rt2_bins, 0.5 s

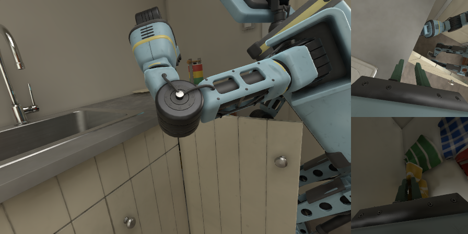R 623 75 631, 72 33 -61, 1 -89 -46, 11. L 474 253 1011, 8 -46 -88, -98 -17 0, 30. Base. Camera 99 819 1064, 53 -80 -26, -85 -52 -12

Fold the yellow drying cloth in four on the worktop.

0 127 115 113 122 128 128 243 128 128 128 128 128 128 185 128 128 128
